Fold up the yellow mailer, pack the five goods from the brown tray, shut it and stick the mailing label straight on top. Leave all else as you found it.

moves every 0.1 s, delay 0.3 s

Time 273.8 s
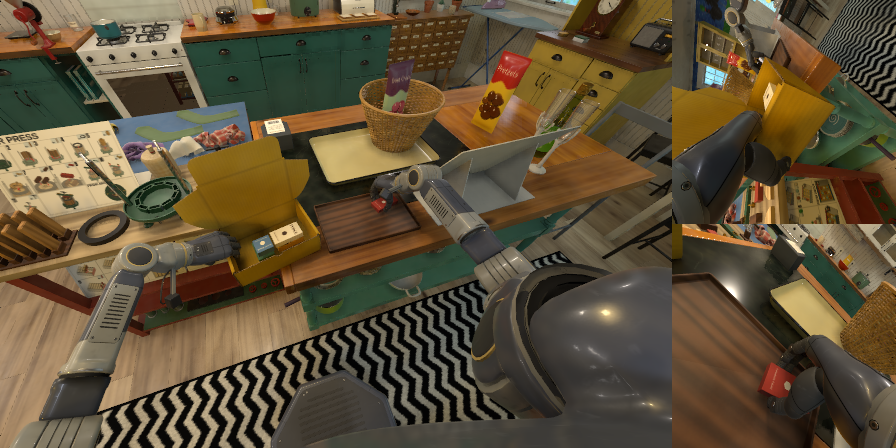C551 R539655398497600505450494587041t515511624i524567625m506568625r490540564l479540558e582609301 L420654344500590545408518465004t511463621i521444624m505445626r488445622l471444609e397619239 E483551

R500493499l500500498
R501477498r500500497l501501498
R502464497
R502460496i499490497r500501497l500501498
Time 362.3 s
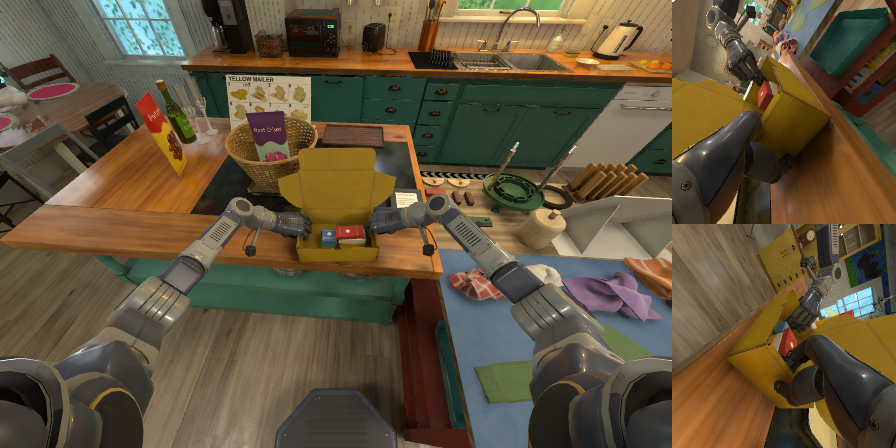C550 R531655372484590541401484495004t514536624i522554625m506554625r490543556l478542551e591606285 L469665377520591536402518507003t515461622i521442623m504443626r487442622l472417609e414609292 E500549

Rt505530486m499486492 L500513497506500500500i499509497l501501500
L500516497506501500500t502476490m501511495
Rm501487493 L500519497
Rm504490495 L500522497506501500500
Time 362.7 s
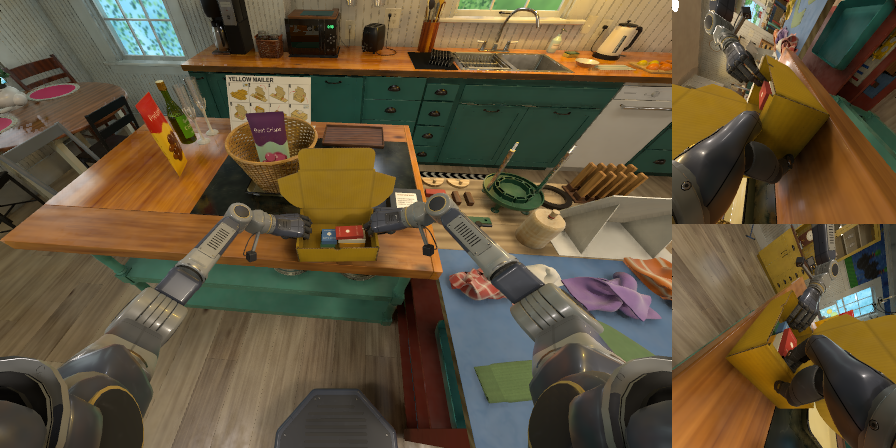C549 R531655373484590541401484495004t514536624i522554625m505555625r490543556l478542551e591606285 L469665378520588543402519507004t516462622i521443623m504443626r487442622l472418609e413612289 E500549

hold
Ri498483492m499486491
L500521497
Ri496485493m497485491
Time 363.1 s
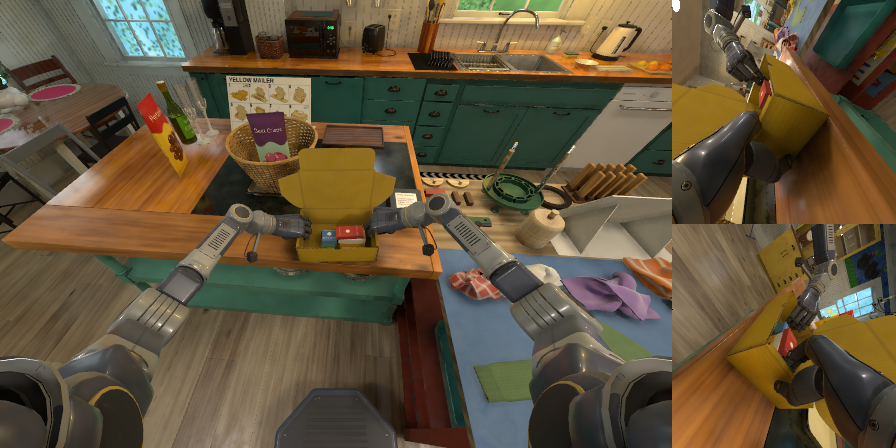C549 R531655373484590541401484495004t515536624i522554626m507555626r490543556l478542551e591606286 L469665379520588543402519507003t516461622i521443624m505443626r487441622l473419609e413612290 E500549

Rt500531486i492491496m496485491
R499500500500500500500
Rt502531486i495487494
Ri496485493m501489494
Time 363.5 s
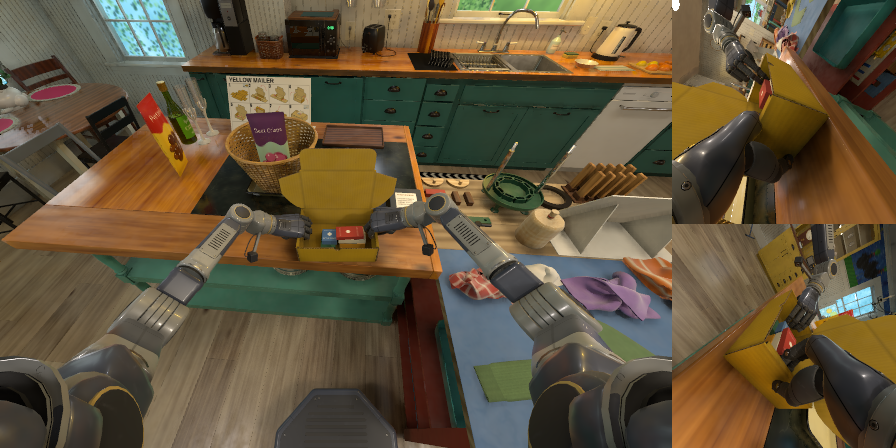C549 R531655373484590541401484495004t517535624i528553625m509554625r490543556l478542551e591606286 L469665379520588543402519507003t515461622i521443624m505443627r487441622l473419609e413612290 E500549

Rm503490495 Lt502482493i499507497m500509496r501504499l500501500
Lt501494498i500502499m500503499r500501500
Ri495486494m500488493 Lt500501500i500499500m500499500r500499500l500499500
R499500501m499486493 Lt500502500i500498500m500498500r500498500l500497500
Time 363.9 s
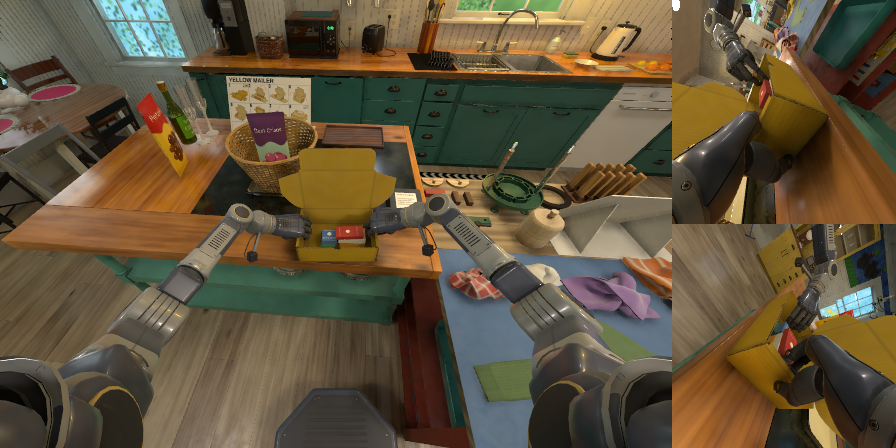C549 R531655373484590541401484495004t515535624i526554625m504554625r490543556l478542551e591606286 L469665379520588543402519507003t515461622i521443624m505443627r487441622l473419609e413612290 E500549

Lt500503500i500497500m500496500r500496500l500495500
Rt502529487i495484493m498486492 Lt500503500i500495501m500495500r500495500l501497500
Rm496485491 Lt500513501i500488501m500489499r500492499l500491499
Lt500515501i500490501m500489498r500491499l500494499
